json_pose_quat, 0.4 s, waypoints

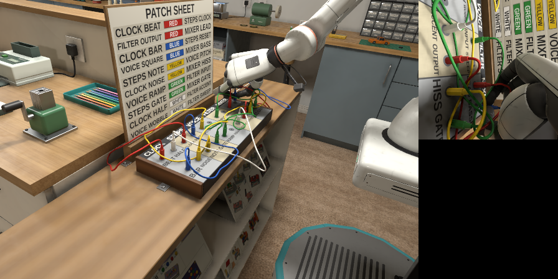R 596 -1 62, 40 -46 -79, 77 64 1, 0, tips 22 53 155, 26 77 158, 10 64 88, -15 61 79, -31 60 72. Base. Camera 245 830 421, 40 -76 -51, -87 -50 6
{"arm": {"position": [0.596, -0.001, 0.062], "rotation": [0.295, 0.401, 0.857, -0.132], "gripper": 0.000, "thumb": [0.022, 0.053, 0.155], "index": [0.026, 0.077, 0.158], "middle": [0.010, 0.064, 0.088], "ring": [-0.015, 0.061, 0.079], "little": [-0.031, 0.060, 0.072]}, "base": [0.000, 0.000, 0.000]}

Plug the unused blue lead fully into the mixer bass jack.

{"arm": {"position": [0.592, -0.002, 0.056], "rotation": [0.293, 0.401, 0.858, -0.133], "thumb": [0.027, 0.071, 0.145], "index": [0.030, 0.058, 0.146], "middle": [0.010, 0.064, 0.089], "ring": [-0.014, 0.061, 0.079]}}
